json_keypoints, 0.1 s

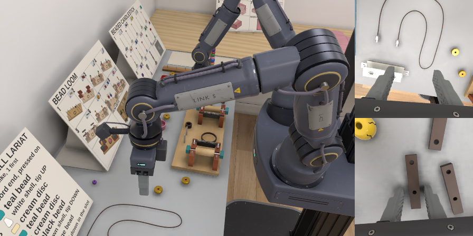R 413 -262 14, 0 -1 -100, -99 16 0, 31. L 462 398 231, 0 -1 -100, 11 -99 1, 59. Base. Camera 324 891 813, 11 -78 -62, -98 -18 4
{"right": {"points": [412.6, -261.6, 133.7, 438.4, -266.3, 13.8, 387.7, -258.2, 13.6]}, "left": {"points": [462.0, 399.1, 350.9, 466.5, 358.9, 231.1, 457.9, 437.9, 230.6]}, "base": [0.0, 0.0, 0.000]}

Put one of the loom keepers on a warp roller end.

{"right": {"points": [412.3, -261.7, 133.0, 422.8, -263.8, 13.0, 402.8, -260.6, 12.9]}, "left": {"points": [461.8, 399.3, 350.8, 466.3, 359.0, 231.1, 457.7, 438.0, 230.6]}, "base": [0.1, 0.1, 0.000]}
